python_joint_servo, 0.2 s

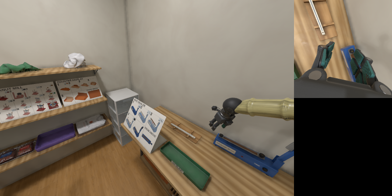R joints 126 31 49 102 94 52 29, 841 -115 220, 42 4 -90, 56 -80 23, 60. Torso joints 607. Camera 129 46 688, 78 45 -43, 50 -87 0
arm.servo_j([2.198, 0.547, 0.859, 1.789, 1.633, 0.902, 0.512])
arm.gripper.move(0.060)
torso.move(0.607)

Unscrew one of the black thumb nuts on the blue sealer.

arm.servo_j([2.124, 0.519, 0.882, 1.596, 1.833, 1.020, 0.393])
arm.gripper.move(0.056)
